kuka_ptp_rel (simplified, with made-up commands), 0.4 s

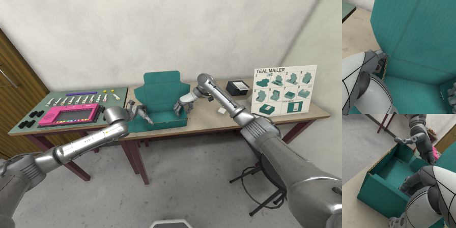R joints 54 29 -31 74 89 -85 -58, 698 -105 894, -1 10 -99, -13 99 10, 33, tips 15 31 134, 25 81 135, 7 80 135, -11 78 131. L joints 37 47 -52 111 30 -45 114, 673 84 913, 11 -82 -56, -93 -28 23, 104, tips 6 40 114, 25 -141 113, 7 -142 112, -11 -143 108. Torso joints 720. Base. Camera 138 -2 1424, 73 -3 -69, -5 -100 0

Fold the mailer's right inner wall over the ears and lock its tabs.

R: PTP_REL {A1 -0.07, A2 0.02, A3 -0.05, A4 0.35, A5 -0.11, A6 0.04, A7 0.12}
R: GRIP(21.3)
R: SET_thumb({thumb_x 0.4, thumb_y 10.7, thumb_z -2.8})
R: SET_index({index_x 0.1, index_y -5.5, index_z -1.0})
R: SET_middle({middle_x 0.1, middle_y -3.6, middle_z -1.0})
R: SET_ring({ring_x 0.0, ring_y -1.2, ring_z 0.0})
L: PTP_REL {A1 7.67, A2 5.77, A3 -3.87, A4 -1.80, A5 23.33, A6 5.00, A7 -11.79}
L: SET_thumb({thumb_x 0.2, thumb_y 2.6, thumb_z -1.3})
L: SET_index({index_x 1.0, index_y -1.4, index_z -0.5})
